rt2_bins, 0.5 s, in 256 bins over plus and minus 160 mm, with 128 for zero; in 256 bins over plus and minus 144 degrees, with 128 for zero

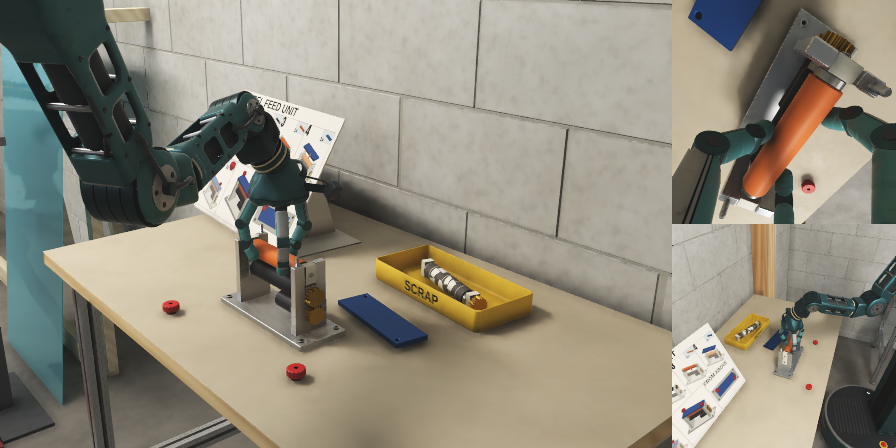R 543 94 110, 0 1 -100, -96 26 0, 56, tips 0 -19 155, 39 23 152, -39 23 153. Base. Camera -306 -620 552, 77 55 -33, 58 -82 0

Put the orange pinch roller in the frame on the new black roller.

0 128 128 126 128 128 128 141 128 117 130 138 134 129 118 133 128 128 128 128
